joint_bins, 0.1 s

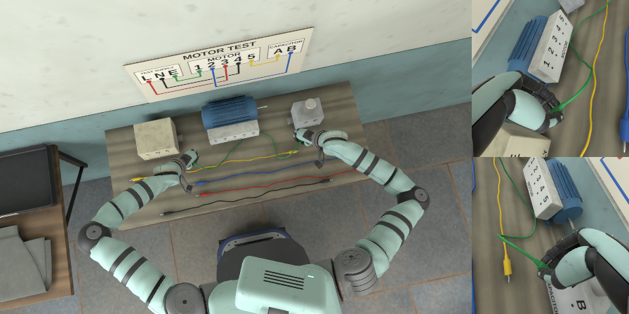R joints 43 65 -44 106 84 -60 21, 498 -233 95, 1 -1 -100, 76 65 0, 6, tips 13 32 103, 17 50 105, 3 51 104. L joints 82 66 -96 107 73 -33 41, 502 170 89, 0 0 -100, -75 66 0, 7, tips 13 -31 103, 18 -50 105, 3 -51 104. Torso joints 279. Base. Camera 196 33 1485, 21 -1 -98, -20 -98 -3

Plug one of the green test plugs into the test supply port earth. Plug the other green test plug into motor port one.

134 119 124 126 132 125 119 0 128 128 128 128 128 128 128 128 128 130 131 124 126 153 134 92 0 128 128 128 128 128 128 128 128 128 128 128 128 128
